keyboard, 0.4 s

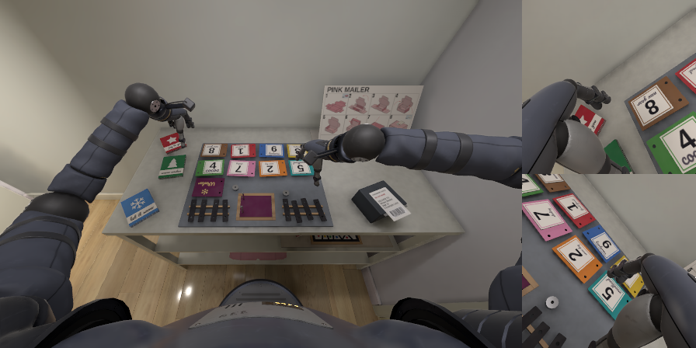R 150 429 355, -1 100 1, -34 -1 94, 96, tips 15 -9 124, 23 102 125, 6 103 125, -10 41 66, -21 39 59. L -277 422 517, 0 100 0, 1 0 -100, 96, tips 15 9 124, 23 -102 125, 6 -103 125, -10 -40 66, -21 -39 59. Base. Head 0 52. Camera 616, 0 79 61, 100 0 0

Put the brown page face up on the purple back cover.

R> f50 x1 L> d35 f52 w71 x1
